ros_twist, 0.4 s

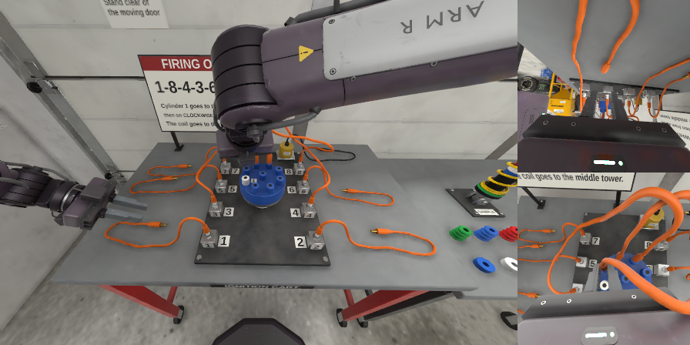R 493 40 161, 55 9 -83, 16 -99 0, 13. L 392 310 61, 9 -83 -55, 99 11 0, 24. Base. Head 0 43. Camera 137 3 442, 73 0 -69, 0 -100 0

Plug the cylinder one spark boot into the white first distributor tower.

right_twist: {linear: {x: 0.001, y: -0.002, z: -0.001}, angular: {x: 0.00, y: -0.01, z: 0.00}}
right_gripper: {position: 0.000}
left_twist: {linear: {x: 0.000, y: -0.001, z: 0.000}, angular: {x: 0.00, y: 0.00, z: 0.00}}
left_gripper: {position: 0.024}
cmd_vel: {linear: {x: 0.000, y: 0.000}, angular: {z: 0.000}}
head: {pan: 0.00, tilt: 0.00}
